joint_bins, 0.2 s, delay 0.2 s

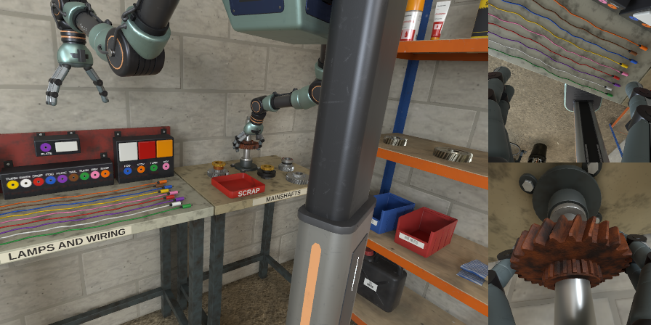R joints 2 30 73 21 -53 -63, 500 -506 101, 38 -20 -90, 52 86 3, 96, tips 0 -57 146, 12 52 146, -12 59 147. L joints 42 -7 73 -5 -115 92, 608 185 339, 0 0 -100, 0 -100 0, 126, tips 0 75 145, 12 -74 147, -12 -74 147. Torso joints 918. Base. Camera -284 598 449, 56 -77 -30, -80 -60 6

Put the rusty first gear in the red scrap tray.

124 138 147 135 114 136 163 128 128 128 128 128 128 128 128 128 128 128 128 128 128 128 255 128 128 128 128 128 128 128 128 128 128 128 128 128
